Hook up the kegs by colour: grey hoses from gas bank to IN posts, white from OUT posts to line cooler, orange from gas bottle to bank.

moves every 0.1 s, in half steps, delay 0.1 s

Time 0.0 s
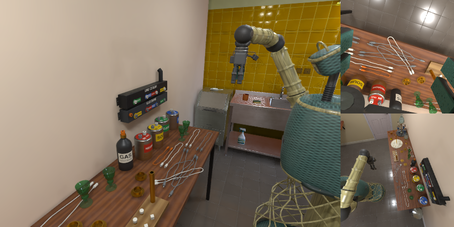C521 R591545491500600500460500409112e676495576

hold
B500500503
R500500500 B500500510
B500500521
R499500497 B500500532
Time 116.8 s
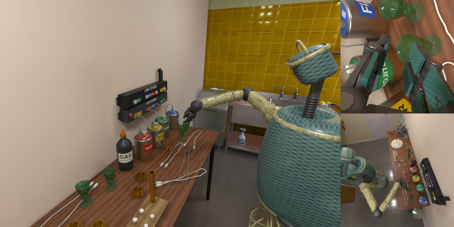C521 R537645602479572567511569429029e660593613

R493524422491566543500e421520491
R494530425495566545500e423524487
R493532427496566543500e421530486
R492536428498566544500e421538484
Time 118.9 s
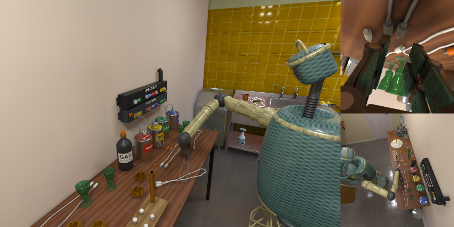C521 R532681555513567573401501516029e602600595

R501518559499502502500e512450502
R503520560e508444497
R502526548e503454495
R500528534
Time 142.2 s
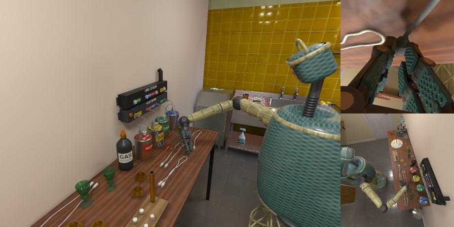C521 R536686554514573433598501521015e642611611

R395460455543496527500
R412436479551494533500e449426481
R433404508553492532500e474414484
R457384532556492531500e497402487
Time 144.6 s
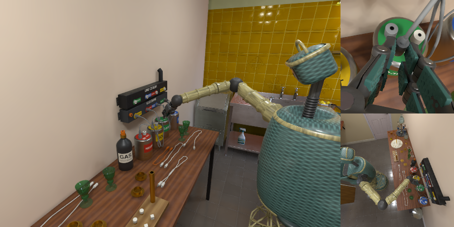C521 R491638615460569560583500556015e630572603

hold
R500500500
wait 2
R486502511
R469504525
R460508533e468512492
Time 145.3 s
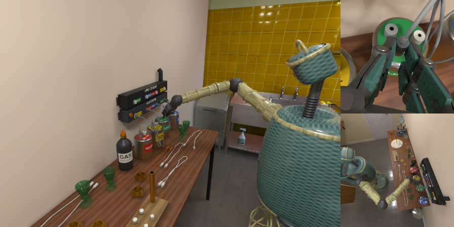C521 R490638616460569560583500556015e629572602

R457508536502500501500e466514491
R462510534e466514491
R469510529e472512492
R481514515e484512496
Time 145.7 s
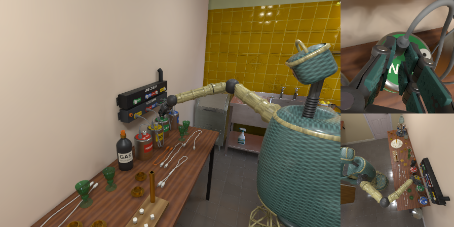C521 R481640623460569560583500556015e621574600

R495516506
R500514500
R501512498
R499512497
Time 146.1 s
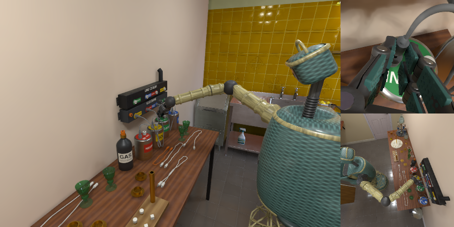C521 R479644626459569560583500556015e619576600

R499514497499500497500
R500518500
R499522502496500498500
hold
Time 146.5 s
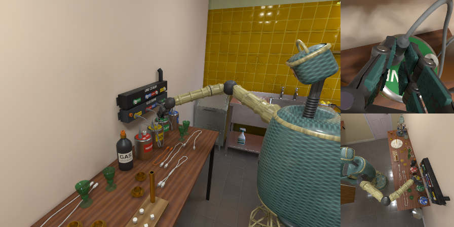C521 R479645625460569560583499556015e618576599

hold
R501514503
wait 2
R501522503497500496500
R501530503
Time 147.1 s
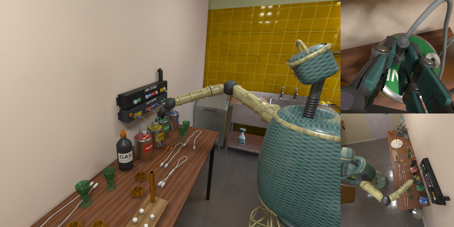C521 R479646625459569560583500556015e618577600

R501536503497500494500e493516501
R500542504e490520502
R500550504e490522502
R500554504
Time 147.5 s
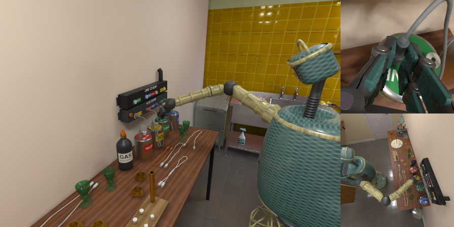C521 R479647625459568561583499556015e618578600

hold
R502544505491500491500
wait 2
R500532504494500495500
R499518502497500496500
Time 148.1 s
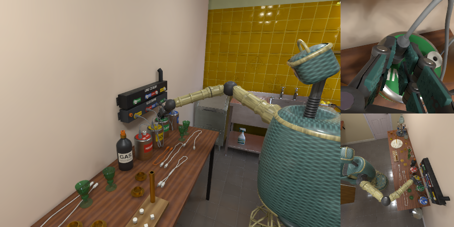C521 R479648625459568561583499556015e618579600

R500504500498500499500
R498494499502500501500
R498492499
R498490499
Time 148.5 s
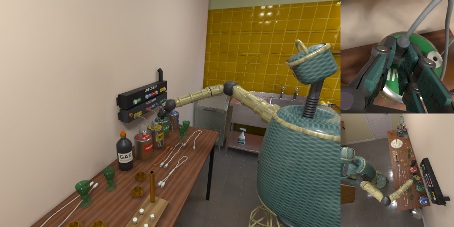C521 R479648625459567561583499556015e618577600

hold
hold
R498490499502500501514
hold
hold
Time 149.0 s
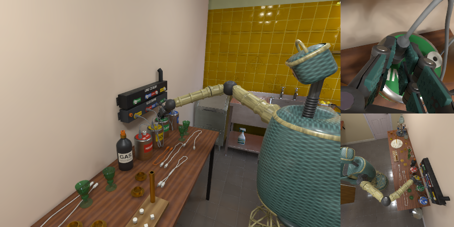C521 R479647626459567561583499556021e618577600

R501500498502500501500
hold
hold
R501500498
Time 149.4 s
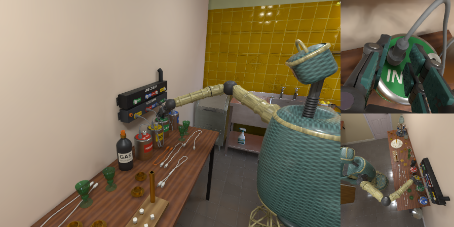C521 R479647626458567562583500556030e618577600

hold
hold
R510484485e512496504
R522466466e524486506
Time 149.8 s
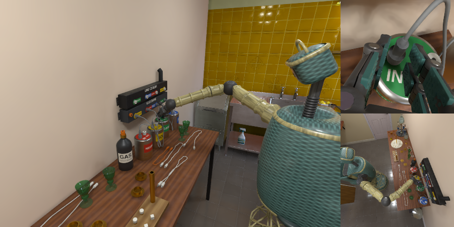C521 R479647625458567562583499556030e618577600

R537448442497500501500e535472507
R549438426495502502500e546466508
R557436412484504505500e557470512
R561442408470506509500e564482515
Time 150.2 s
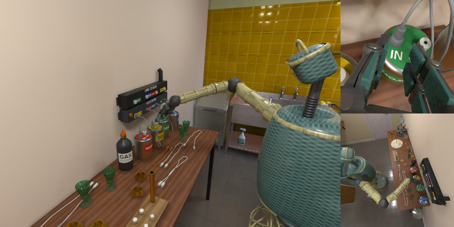C521 R488636612458568560583502556029e626572601

R564444407455510513500e574488518
R563448404445512514500e570500518
R556458396440514512500e560506515
R545474386439516509500e541512512
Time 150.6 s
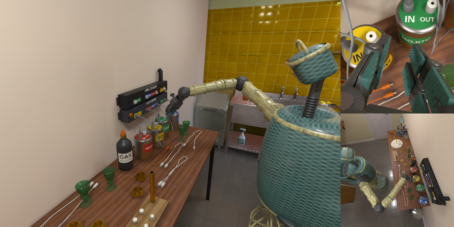C521 R502624592454580538585528544030e641569605

R527502379439518505500e518516509
R507532382438518502500e493524505
R485558391438518497500e473536504
R467576402437520495500e456544502
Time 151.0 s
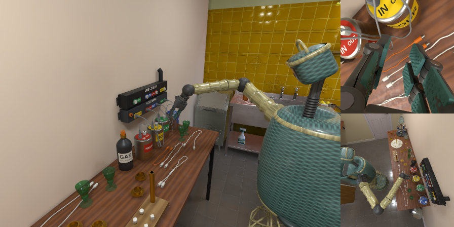C521 R507626567455589506588544516030e646573607

R457586413439520491500e445556501
R456590416438518488500
R457596417438518486500
R460594421441518483500e442578495
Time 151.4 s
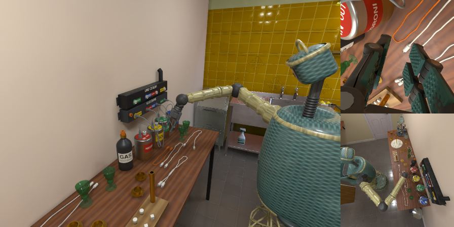C521 R499645548461588473592536484030e635583607

R466598422443518480500e447584493
R473600425448516478500e447586489
R482602439458512481500
R488594453469508486500
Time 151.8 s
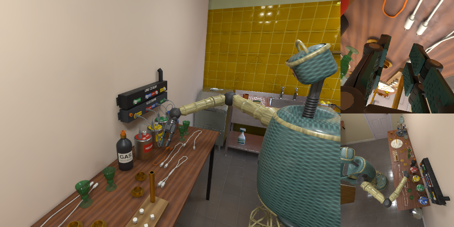C521 R492666532469577445592510463030e623600605

R494578472482504491500
R498556490491502495500e489546494
R501530498
hold
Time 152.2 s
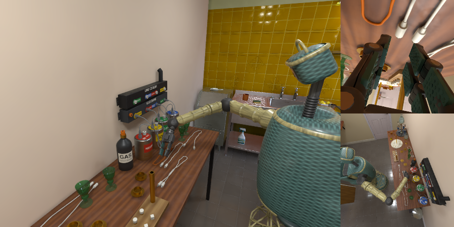C521 R491681527473572436592500460030e618612603

R500500500
hold
R497502496
R489514486
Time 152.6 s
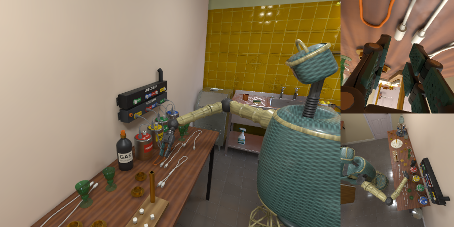C521 R491681527472572436592500460030e618614603

R483530476499500502500
R481538472
R484538478
R491534486
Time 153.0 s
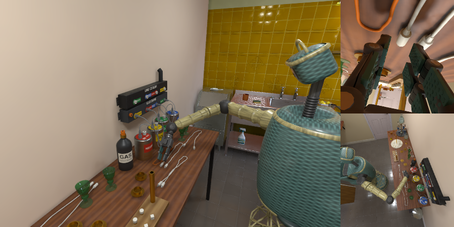C521 R488688523472571436592500460030e614616601

R497528492
R500516496
R501506498
R501506498498500499470
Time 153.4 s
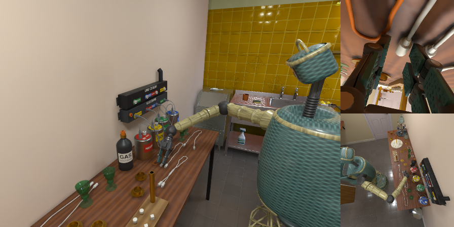C521 R487692522471571436592501460030e612618600

hold
hold
R499506497
hold
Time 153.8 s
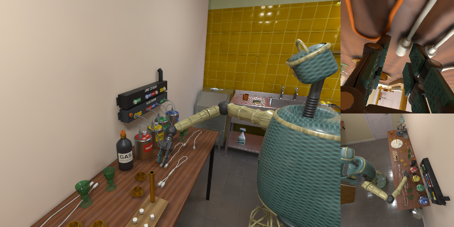C521 R487692522471571436592501460030e612619600

hold
hold
hold
hold
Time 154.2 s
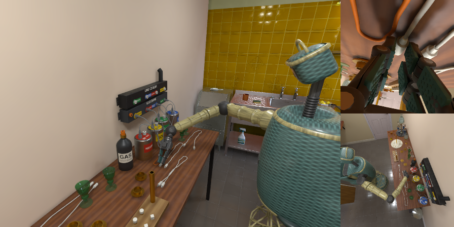C521 R487692522471571436592501460015e612619600

hold
R502506496499500497514
hold
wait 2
R500500500
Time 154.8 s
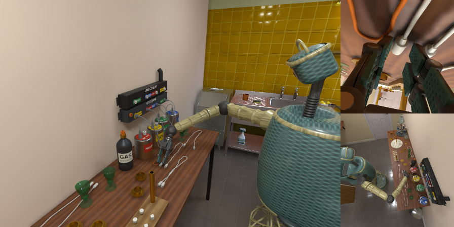C521 R487692521471571436592501460029e612619600

R500488500e504500502
R500476500e505498503
R501472498e505490503
R501478498
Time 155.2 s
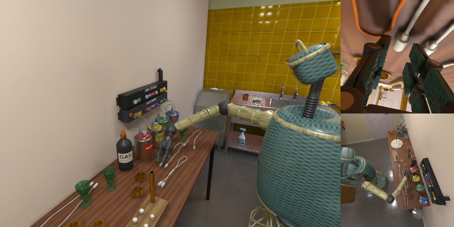C521 R487689521472571436592500460030e612618600

hold
hold
hold
hold
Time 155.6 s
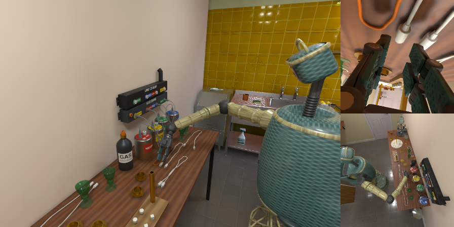C521 R487687521472571436592500460030e613617601

R500512500502504501494
R500524500502506501500
R506522497500504500500
R510514494
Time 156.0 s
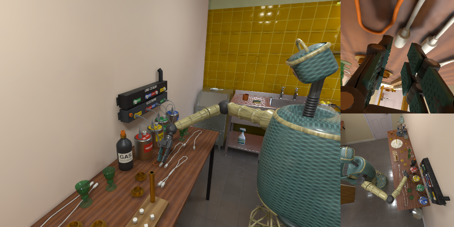C521 R487689522470571437591501458024e613617601

R510510494
R506510497
hold
R501504498
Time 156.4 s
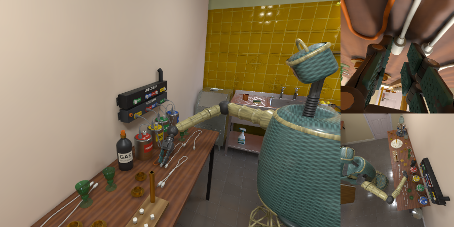C521 R489692521470571437590501457024e614618601

R501500498500500500476
hold
hold
hold
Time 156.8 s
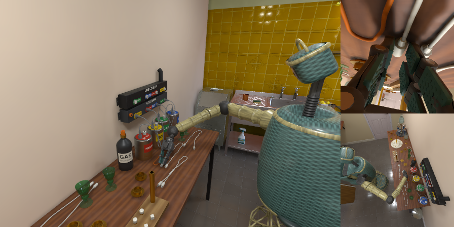C521 R489692521470571437590501457016e614618601

hold
hold
R498476499
R500448500501502498500
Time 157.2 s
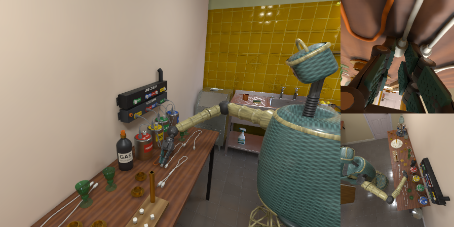C521 R489692521470571437590500457016e614618601

R506418505498508495500e515458510
R515400510493516487500e526446516
R524396519488534476500
R527406521482548466500e544424516
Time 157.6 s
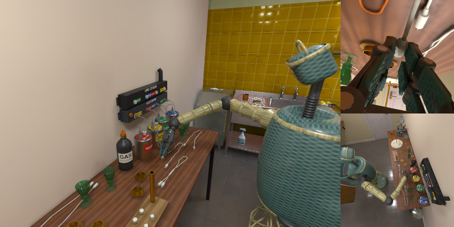C521 R491674522468571437585493449016e617609603

R531414523479556462500e549432514
R531422523476558459500e548432511
R531424527475560458500e546434508
R531426527474560459500e549430505
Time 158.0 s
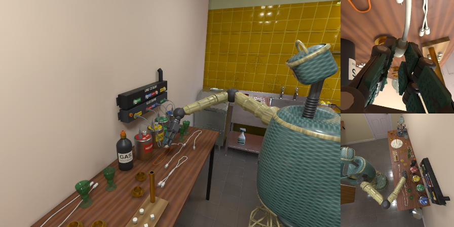C521 R498656528463572441550462423016e627593606

R534430526474560459500e550438503
R533428528474560459500e553442503
R534426526473560461500
R533430528472560463500
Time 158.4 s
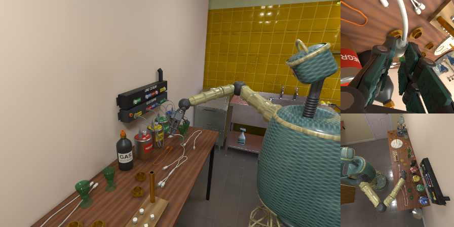C521 R505640534459572444498438421016e639579607

R532432534469560464500
R528434542467562463500
R525440551467562463500e553460494
R519448559468560466500e546470494
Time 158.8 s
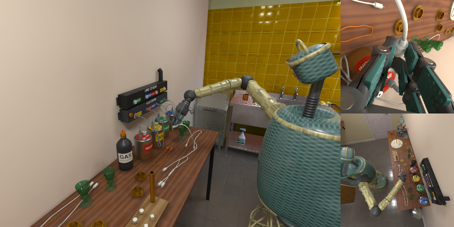C521 R512625543453572448449430450016e651567607

R512462569467560467500e539476495
R503474576466560466500
R497488580463560467500
R490502580464560470500
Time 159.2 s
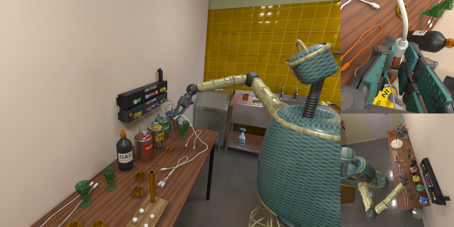C521 R514618559449571452419441497016e660561606

R484512579464560470500e500488496
R480518578464560470500e491490495
R478522577463560472500
R477522578462560474500
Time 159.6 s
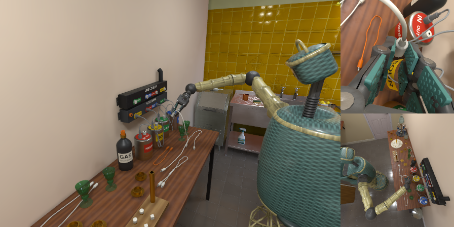C521 R510621576445571456419467548016e660559605

R476524582462558474500
R475528588465554477500e474502498
R468534596474540484500e464520504
R462536604483526489500e452532506
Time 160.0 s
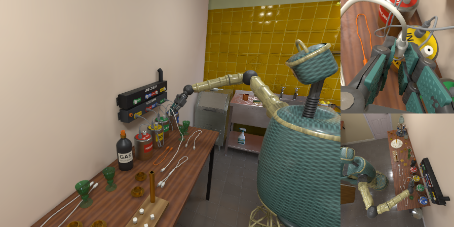C521 R504627595441570460443499582016e655558604

R453538595
R446538574500504500500
R447528533
R457516496
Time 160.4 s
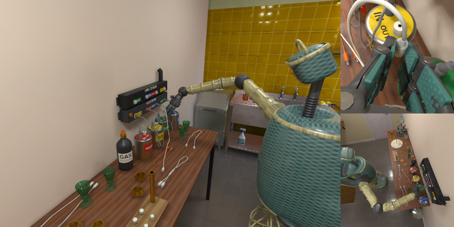C521 R494635614440570461450506586016e642565604

R474504484
hold
hold
hold
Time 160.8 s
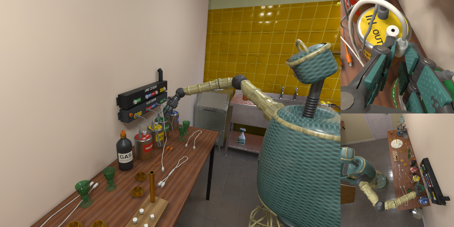C521 R489636612440570462450505587016e636566603

hold
hold
hold
hold
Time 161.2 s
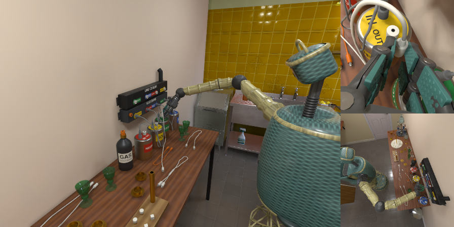C521 R489636612440570461450505586016e636566603

hold
hold
hold
hold
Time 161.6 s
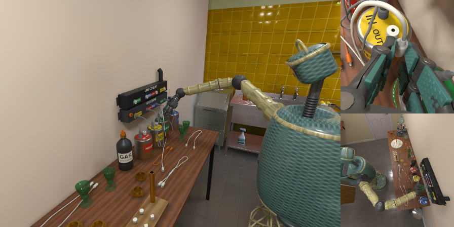C521 R489636612440570461450505586016e636566603

hold
R485502485498500499500
R472504472
R462506460
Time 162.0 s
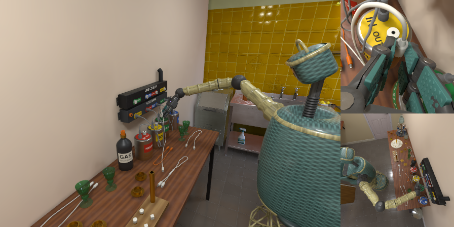C521 R487637610440570461450506586016e635566603

R459504457501500498500e463500488
R464506461
R470512471
R482516482
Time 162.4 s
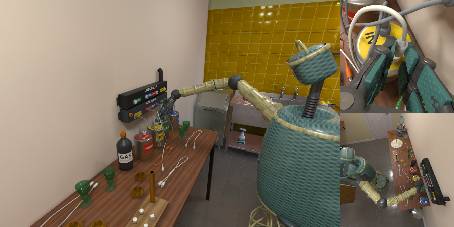C521 R479638602441570461450506586016e628566600

R495516493
R501514498
R501512498
R500512500
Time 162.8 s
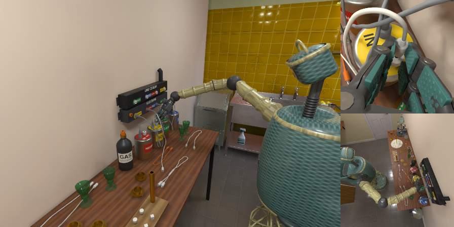C521 R478642601440570461450506586016e625567600

R500514500499500497500
R500516500
R501516498502500496500
R500516500
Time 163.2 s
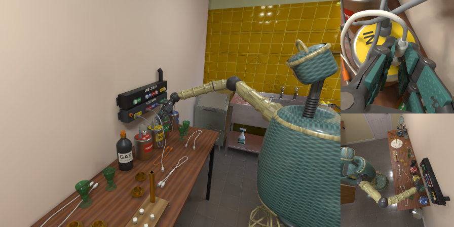C521 R478644601441570461450506586016e624569600

hold
hold
R500516500
R500524500501500494500
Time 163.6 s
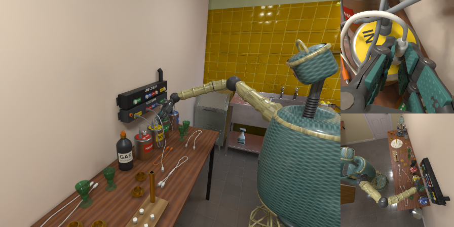C521 R478645601441571461450506586016e624569600

R500530500
R500536500504500493500
R502540501505498491500
R501538503503498490500
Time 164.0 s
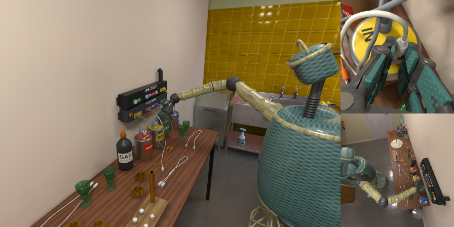C521 R478646601441571461450505586016e624569600

R501540503
hold
hold
R500528500502500492500
R500516500500500496500
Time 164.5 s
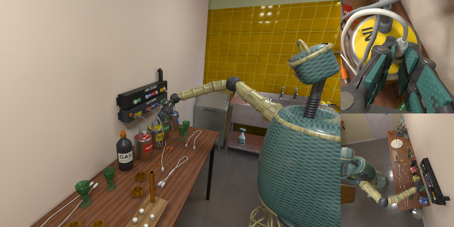C521 R478646601441571461449505586015e623569600

R498504499499500497500e502502501
R499494497500500500500
R499492497
hold
